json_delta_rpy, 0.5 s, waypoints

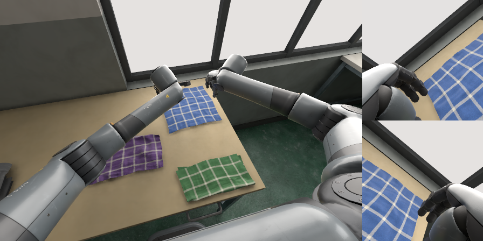R 682 -316 873, -1 0 -100, 100 0 -1, 54, tips 17 12 124, 27 82 125, 6 82 125, -16 82 121. L 683 -87 872, 0 0 -100, -100 1 0, 54, tips 17 -11 124, 27 -82 125, 6 -82 125, -16 -82 121. Base. Head -14 52. Camera 123 -19 1413, 60 -15 -79, -24 -97 0

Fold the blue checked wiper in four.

{"right": {"position": {"x": 0.4, "y": -0.3, "z": -53.8}, "rotation": {"roll": 0.0, "pitch": -0.1, "yaw": 0.0}, "thumb": {"thumb_x": 0.1, "thumb_y": -0.2, "thumb_z": 0.0}, "index": {"index_x": -0.5, "index_y": 0.1, "index_z": 0.0}, "middle": {"middle_x": 0.0, "middle_y": 0.2, "middle_z": 0.0}, "ring": {"ring_x": 0.5, "ring_y": -0.5, "ring_z": -0.3}}, "left": {"position": {"x": 0.5, "y": -0.6, "z": -54.8}, "rotation": {"roll": 0.0, "pitch": -0.1, "yaw": 0.0}, "grip": 0.57, "thumb": {"thumb_x": 0.1, "thumb_y": 0.4, "thumb_z": 0.0}, "index": {"index_x": -0.5, "index_y": 0.6, "index_z": -0.7}, "middle": {"middle_x": 0.0, "middle_y": -0.2, "middle_z": 0.0}, "ring": {"ring_x": 0.4, "ring_y": -0.2, "ring_z": 0.0}}, "base": {"forward": 0.1, "left": 0.0, "turn_left": 0.0}, "head": {"pan": 0.1, "tilt": 0.0}}
